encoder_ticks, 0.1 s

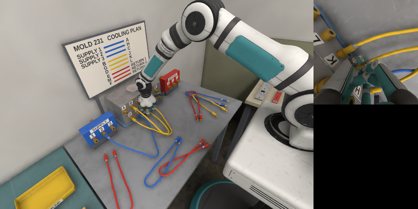R joints -5 55 85 -13 33 -81, 694 19 55, 13 -12 -98, -9 99 -13, 13, tips 0 -11 148, -14 4 119, 8 14 149, -8 15 150, 20 7 91. Torso joints 774. Base. Camera 140 459 678, 57 -53 -63, -73 -68 -9
1996,2678,3013,1899,2429,1128,13,0,-11,148,-14,4,119,8,14,149,-8,15,150,20,7,91,774,0,0,2048

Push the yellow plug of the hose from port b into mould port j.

1996,2679,3010,1899,2428,1127,0,0,9,135,-16,5,116,-1,-3,139,1,-2,139,20,7,94,774,0,0,2048
